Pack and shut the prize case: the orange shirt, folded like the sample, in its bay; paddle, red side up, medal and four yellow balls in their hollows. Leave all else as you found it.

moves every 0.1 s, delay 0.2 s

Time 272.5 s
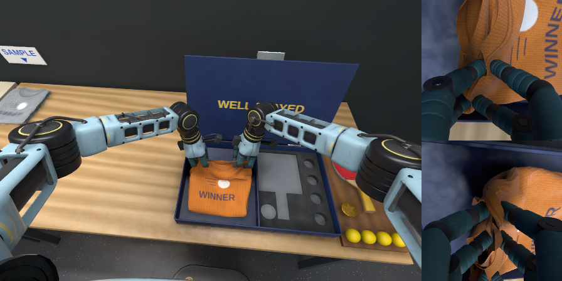C555 R526661339481597486503486401001t518493631i519511631m481509633r481494632e578579289 L492660338519597487503486401000t519505633i519489635m481472631r481487624e425580300 E506554

Re507514502 Le495514503
Re507515502 Le495515503
Re507515502 Le495516503
Re506516502 Le495517503
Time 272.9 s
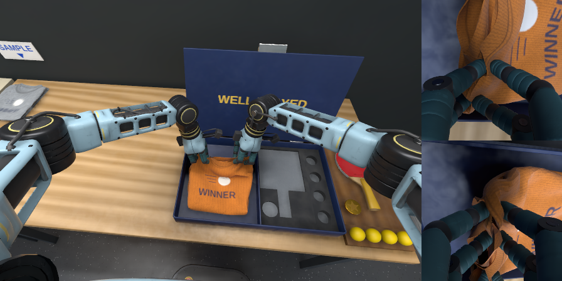C555 R526653339481597486503487401001t518493631i519511631m481509633r481494632e582576289 L492653338520597487503486401000t519505633i519489635m481472631r481487624e422578301 E506554

Re506516502 Le496517503
Re505517502 Le496517503
Re504517502 Le497517503
Re504517502 Le497517503
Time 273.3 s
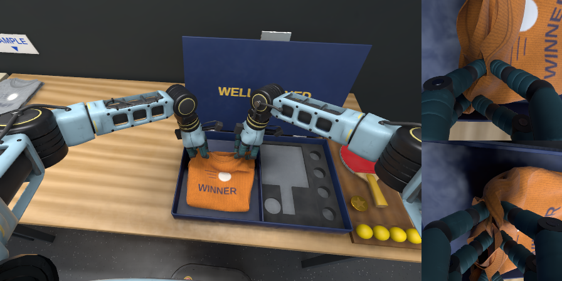C555 R526644339481597487503487401001t518493631i519511631m481509633r481494632e584572289 L492644338520597487503487401000t519505633i519489635m481472631r481487624e420574302 E506554

Re503516502 Le498517502
R500500498e502515502 L500500499e499516502
R500500499e501513502 Le499514502
Re501512502 Le500512502
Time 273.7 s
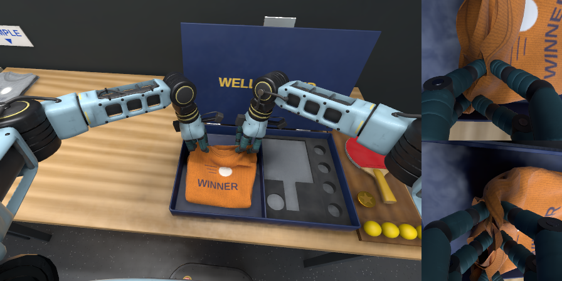C555 R526636339481597486503487401001t518493631i519511631m481509633r481494632e586568290 L492636338520597487503486401000t519505633i519489635m481472631r481487624e419570303 E506554

Re500510501 Le500510502
Re500508501 L500500499e501508501
Le501506501
hold
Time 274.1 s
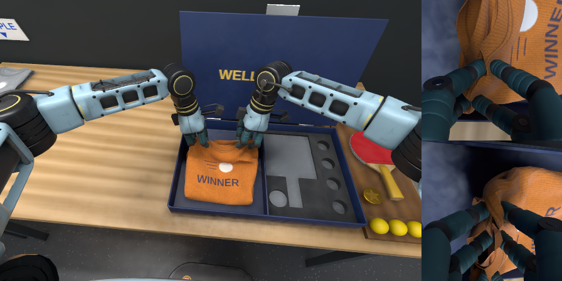C555 R526629339481597486503487401001t518493631i519511631m481509633r481494632e587565290 L492629338519597487503486401000t519505633i519489635m481472631r481487624e418568303 E506554

hold
hold
hold
hold
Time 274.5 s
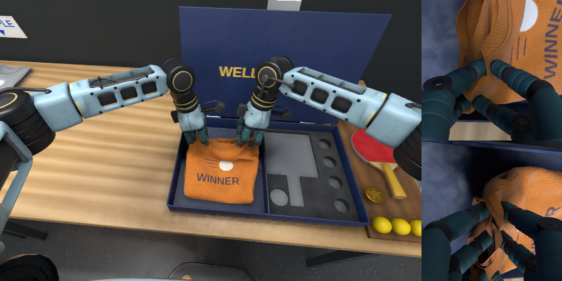C555 R526627339481597486503486401001t518493631i519511631m481509633r481494632e587565290 L492627338520597487503486401000t519505633i519489635m481472631r481487624e418567303 E506554

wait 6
R501503500 L500502501
R501505502499501500500 L500505503499500500500
R501510505498501500500 L500509506
R500513507 L500512508498501500500
R500515508498500500500 L500515508498501500500
R500516508498500500500 L500516508498501500500
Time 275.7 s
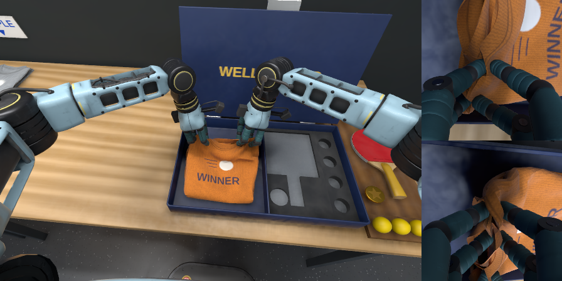C555 R526629340481597485502485401001t518493631i519511631m481509633r481494632e586565290 L492629340519597486503485401000t519505633i519489635m481472631r481487624e419567303 E506554

R500516507498501500500 L500516508
R501517506 L500516507499501500500
R500517505499501500500 L500517506499501500500
R500517505499501500500 L500517505499501500500
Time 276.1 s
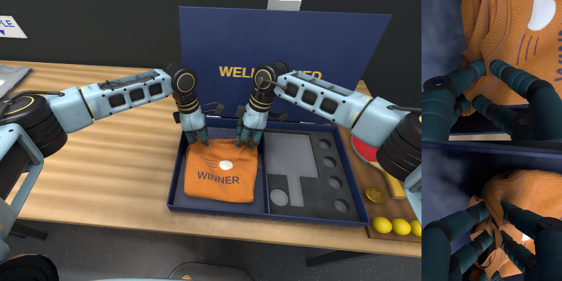C555 R526634343481597482502482402001t518493631i519511631m481509633r481494632e581568292 L492634343519597483502483402000t519505633i519489635m481472631r481487624e423570304 E506554

R500515504 L500515504
R500512502 L500512503499500500500
hold
hold
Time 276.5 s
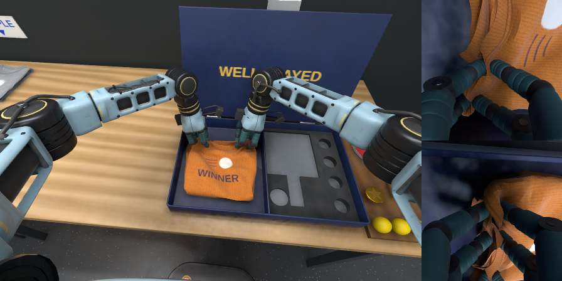C555 R526640345481596481501481402001t518493631i519511631m481509633r481494632e577570292 L492640345519596482501481402000t519505633i519489635m481472631r481487624e426572304 E506554

Lt499480489i500535480m500515496r500493495
Lt499477487i500539476m500520494r500489492
L499501499t500474484i500543471m500524491r500486488
Lt500472482i500546467m500529489r500483485
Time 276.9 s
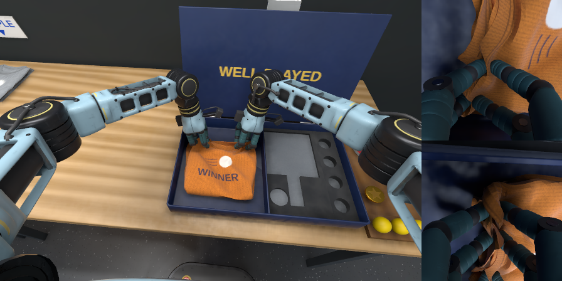C555 R526641345481596481501481402001t518493631i519511631m481509633r481494632e577571292 L492641345519596481501481402000t519505633i519489635m481472631r481487623e427573304 E506554

Lt500469479i500548462m500533486r500480481
Lt499467476i500551457m500536483r500478478
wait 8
Li500550458
Rt501524485i500463474m500460469r500537471 Lt500473482i500545466m500532487r500484485
Rt500504495i500485491m500483488r500514490 Lt500494493i500521486m500518495r500508501
Rt500483500i500511499m500512497r500485498 Lt500518499i500490496m500502500r500535508
R500500499t500477500i500520500m500521498r500476499 Lt500524499i500480497m500496501r500539508
Rt500477501i500523501m500524499r500472500 Lt499526500i500476498m500491501r500542505
Rt500489500i500514500m500515500r500483500 Lt500514499i500484499m500492501r500530500
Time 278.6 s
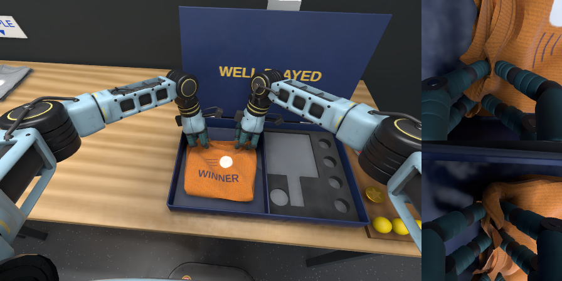C555 R526641345481596481501481402023t518479631i519518630m481517631r481484630e577571292 L492641345519596481501481402020t519519631i519483631m481476630r481511630e426573304 E506554

Rt500497500i500505500m500505500r500494500 Lt500503500i500494500m500497500r500511500
Rt500501500 L500499499r500499500
L500499500501500500500t500495499i500508499m500509498r500489499
R500500500501500500500r500501500 Lt500489498i500519496m500519495r500479496
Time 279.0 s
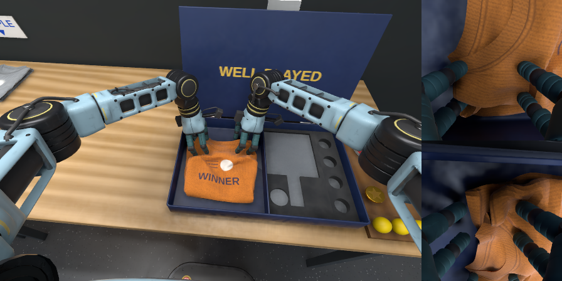C555 R526641345481596481501481402046t518468631i519531631m481531631r481468631e577571292 L492641345519596481501481402047t519531631i519468631m481469631r481535631e426573304 E506554

R500500501502500500500t500501500i500498500m500498500r500502500 L500499501502500500500t500485496i500525492m500525492r500475493
R501500502503500500500t500505499i500492499m500492499r500508499 L501500501503500500500t500490498i500515496m500515496r500485496
R501499502504500500500t500508499i500487498m500487498r500513498 L501500502504500500500t500495500i500505500m500505500r500495500
R501499502504500500500t500508499i500488498 L501500502504500500500t500499502i500498503m500499503r500501502
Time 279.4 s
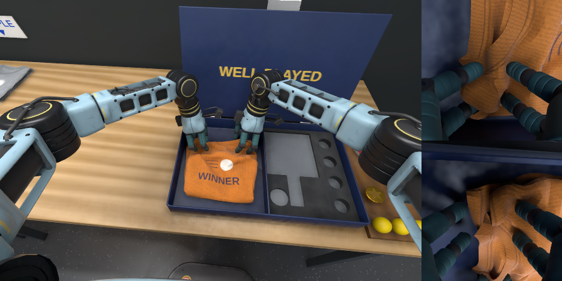C555 R526641346481597483501482402042t518470631i519529631m481529631r481471630e577571292 L492641346519597483501482402012t519518628i519490626m481489626r481513627e426573304 E506554

R501500502504500500500i500493499r500506499 L500500503504500500500t500501502i500496503m500498503r500502502
R500500502504500500500t500503500m500498500r500502500 L500500502504500500500i500497502m500498502r500502502
R500500502504500500500i500500501m500500501r500500501 L500500502504500500500i500498502
R500500502504500500500i500501501m500501501r500499501 L501500502504500500500i500498501m500499501r500501501
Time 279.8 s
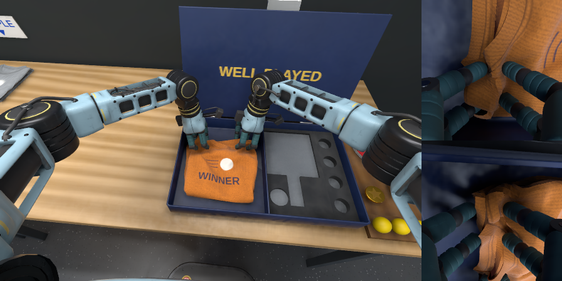C555 R526641347481597487501487401024t518478630i519518629m481518629r481481629e578571292 L492641347519597487501487401015t519518630i519487629m481487629r481516629e426573304 E506554

R501499502504500500500t500500501m500501501r500499501 L501500502504500500500i500498501m500498501r500501501
R501500502504500500500i500501501m500501501r500499501 L500500503504500500500r500501501
R501500503504500500500 L500500503504500500500t500501501i500498501
R500500502503500500500 L500500502504500500500r500501500
